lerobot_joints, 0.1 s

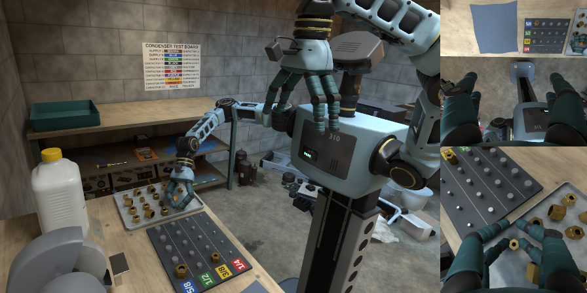R joints 79 73 -94 106 -80 40 -117, 524 -234 33, 39 51 -77, 79 -62 -1, 8, tips 19 -13 130, 19 11 130, -19 15 131, -19 -14 131. L joints 156 15 -132 59 -30 112 -59, 443 158 452, 0 0 -100, 0 -100 0, 112, tips 19 66 131, 19 -66 131, -19 -66 131, -19 66 131. Torso joints 711. Base. Camera 819 489 581, -49 -78 -38, -86 52 5
{"right_j1.pos": 78.8, "right_j2.pos": 72.7, "right_j3.pos": -94.0, "right_j4.pos": 106.1, "right_j5.pos": -79.7, "right_j6.pos": 39.7, "right_j7.pos": -117.3, "right_grip.pos": 8, "right_thumb_x.pos": 18.6, "right_thumb_y.pos": -13.5, "right_thumb_z.pos": 130.0, "right_index_x.pos": 18.6, "right_index_y.pos": 11.1, "right_index_z.pos": 129.8, "right_middle_x.pos": -18.6, "right_middle_y.pos": 15.3, "right_middle_z.pos": 130.5, "right_ring_x.pos": -18.6, "right_ring_y.pos": -14.3, "right_ring_z.pos": 130.8, "left_j1.pos": 155.8, "left_j2.pos": 15.0, "left_j3.pos": -132.4, "left_j4.pos": 58.7, "left_j5.pos": -29.8, "left_j6.pos": 111.7, "left_j7.pos": -59.1, "left_grip.pos": 100, "left_thumb_x.pos": 18.6, "left_thumb_y.pos": 66.1, "left_thumb_z.pos": 131.0, "left_index_x.pos": 18.6, "left_index_y.pos": -66.1, "left_index_z.pos": 131.0, "left_middle_x.pos": -18.6, "left_middle_y.pos": -66.1, "left_middle_z.pos": 131.0, "left_ring_x.pos": -18.6, "left_ring_y.pos": 66.1, "left_ring_z.pos": 131.0, "t1.pos": 711.4, "forward.pos": 0.0, "left.pos": 0.0, "turn_left.pos": 0.0}

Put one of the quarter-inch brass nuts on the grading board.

{"right_j1.pos": 80.7, "right_j2.pos": 73.2, "right_j3.pos": -92.9, "right_j4.pos": 107.9, "right_j5.pos": -80.2, "right_j6.pos": 42.1, "right_j7.pos": -114.8, "right_grip.pos": 0, "right_thumb_x.pos": 18.6, "right_thumb_y.pos": -2.5, "right_thumb_z.pos": 125.6, "right_index_x.pos": 18.6, "right_index_y.pos": -7.8, "right_index_z.pos": 121.1, "right_middle_x.pos": -18.6, "right_middle_y.pos": -5.5, "right_middle_z.pos": 121.1, "right_ring_x.pos": -18.6, "right_ring_y.pos": 6.6, "right_ring_z.pos": 121.4, "left_j1.pos": 155.9, "left_j2.pos": 15.0, "left_j3.pos": -132.4, "left_j4.pos": 58.8, "left_j5.pos": -29.8, "left_j6.pos": 111.7, "left_j7.pos": -59.1, "left_grip.pos": 100, "left_thumb_x.pos": 18.6, "left_thumb_y.pos": 66.1, "left_thumb_z.pos": 131.0, "left_index_x.pos": 18.6, "left_index_y.pos": -66.1, "left_index_z.pos": 131.0, "left_middle_x.pos": -18.6, "left_middle_y.pos": -66.1, "left_middle_z.pos": 131.0, "left_ring_x.pos": -18.6, "left_ring_y.pos": 66.1, "left_ring_z.pos": 131.0, "t1.pos": 711.4, "forward.pos": -0.1, "left.pos": 0.0, "turn_left.pos": 0.0}
